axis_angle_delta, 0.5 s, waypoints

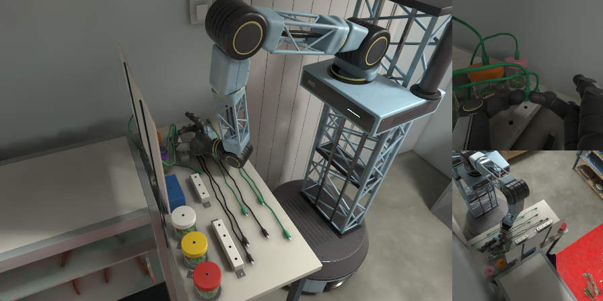R 628 -256 912, 51 -85 -12, -86 -51 3, 5, tips 0 -17 158, 30 95 177, 0 11 160, -30 93 177. Camera 910 665 1678, -36 -65 -67, -88 47 1

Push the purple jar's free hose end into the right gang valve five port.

position: 0.0 -0.1 -0.9; rotation: -0.22 0.98 -0.01 1.9; gripper: 0.0; thumb: 0.0 0.8 -0.4; index: 0.0 0.0 0.0; middle: 0.0 -1.3 -0.7; ring: 0.0 0.1 -0.1
